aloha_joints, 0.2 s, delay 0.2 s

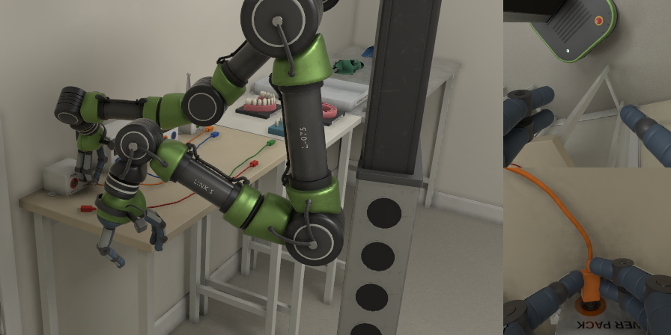R joints -3 33 55 -39 -98 -78, 643 -261 36, -1 0 -100, 20 98 -1, 7, tips 0 -10 144, 12 11 145, -12 16 147. L joints 3 -19 137 -10 -98 -140, 331 211 126, -15 -30 -94, 69 65 -32, 59, tips 0 39 145, 12 -37 147, -12 -37 147. Torso joints 706. Base. Camera -80 1243 769, 18 -91 -39, -98 -21 5
[0.045, -0.325, 2.389, -0.177, -1.712, -2.437, 0.47, 0.000, 0.039, 0.145, 0.012, -0.037, 0.147, -0.012, -0.037, 0.147, -0.051, 0.581, 0.966, -0.684, -1.718, -1.366, 0.05, 0.000, -0.010, 0.144, 0.012, 0.011, 0.145, -0.012, 0.016, 0.147, 0.706, 0.000, 0.000, 0.000]

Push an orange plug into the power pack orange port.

[0.044, -0.324, 2.387, -0.178, -1.712, -2.436, 0.47, 0.000, 0.039, 0.145, 0.012, -0.037, 0.147, -0.012, -0.037, 0.147, -0.048, 0.600, 0.948, -0.685, -1.704, -1.359, 0.00, 0.000, 0.007, 0.135, 0.012, -0.003, 0.140, -0.012, 0.000, 0.140, 0.706, 0.000, 0.000, 0.000]
